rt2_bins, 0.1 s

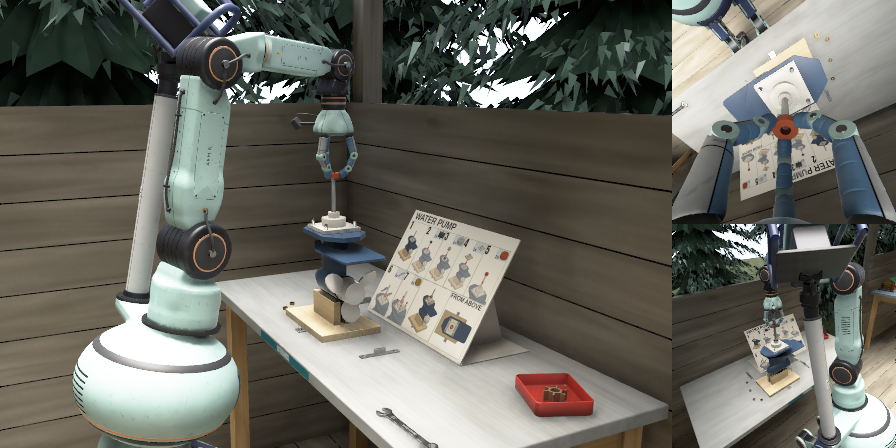R 340 93 1111, -1 1 -100, 89 46 0, 24, tips 0 -18 146, 18 10 146, -18 11 146. Base. Camera -430 -1376 1313, 46 87 -20, 88 -47 0

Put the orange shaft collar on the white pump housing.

0 128 128 127 128 128 128 239 128 128 128 128 128 128 128 128 128 128 128 128
